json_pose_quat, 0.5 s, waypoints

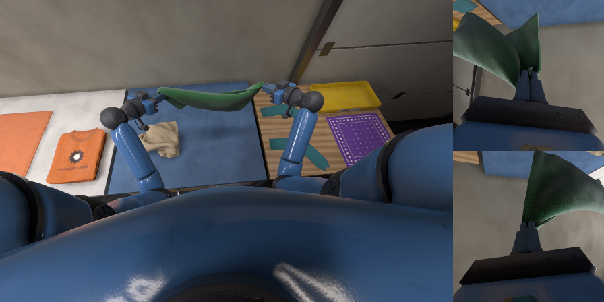R 587 -235 1192, 79 45 -42, -50 87 0, 4. L 590 227 1193, 78 -45 -42, 50 87 0, 6. Base. Head -6 67. Camera 88 -6 1704, 38 -4 -92, -11 -99 0
{"right": {"position": [0.587, -0.235, 1.192], "rotation": [0.519, -0.217, 0.815, 0.138], "gripper": 0.004}, "left": {"position": [0.590, 0.227, 1.193], "rotation": [0.519, 0.218, 0.815, -0.140], "gripper": 0.006}, "base": [0.000, 0.000, 0.000], "head": [-0.106, 1.174]}

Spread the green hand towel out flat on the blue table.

{"right": {"position": [0.587, -0.234, 1.192], "rotation": [0.519, -0.218, 0.815, 0.138], "gripper": 0.000}, "left": {"position": [0.589, 0.227, 1.193], "gripper": 0.004}}
